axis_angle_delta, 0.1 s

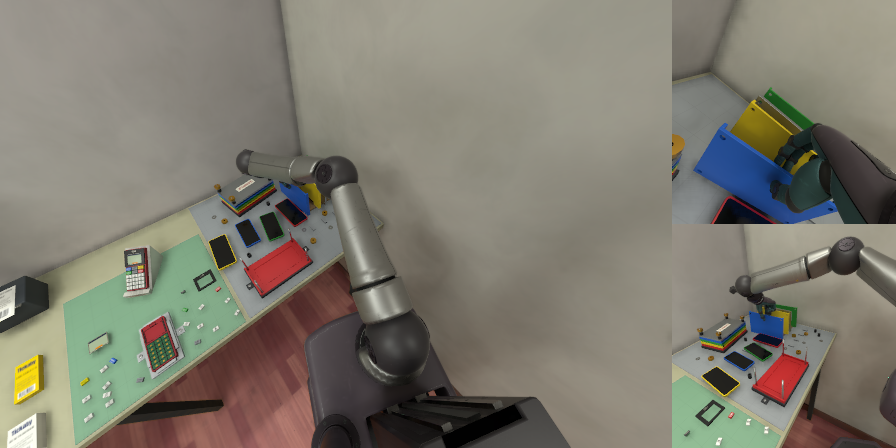R 728 109 964, 7 -14 -99, 44 -88 16, 16, tips 15 29 124, 24 62 125, 7 59 125, -10 40 66, -22 39 60. Base. Camera 15 134 1598, 58 -17 -80, -28 -96 0

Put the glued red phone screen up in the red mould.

position: 0.0 0.0 0.0; rotation: -0.90 0.42 -0.12 0.1; gripper: 1.0; thumb: 0.0 0.1 0.0; index: 0.0 -0.4 0.0; middle: 0.0 -0.5 0.0; little: 0.0 0.0 0.0
base: 0.0 0.0 0.0
